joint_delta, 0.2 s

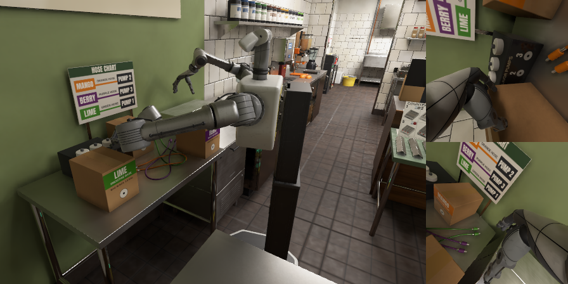R joints 44 84 -19 108 -103 80 -147, 570 -377 342, 0 0 -100, 100 0 0, 104, tips 9 -10 133, 25 112 135, 7 113 135, -11 113 131. L joints 69 45 -83 113 23 -101 55, 674 204 179, 15 69 -70, -98 22 0, 45, tips 12 -9 134, 16 -93 135, 7 -47 80, -10 -43 71. Torso joints 761. Base. Camera -63 1113 709, 25 -88 -41, -96 -28 2

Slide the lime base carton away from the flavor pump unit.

L479489487481475516510501t500500500i500499500r500500500
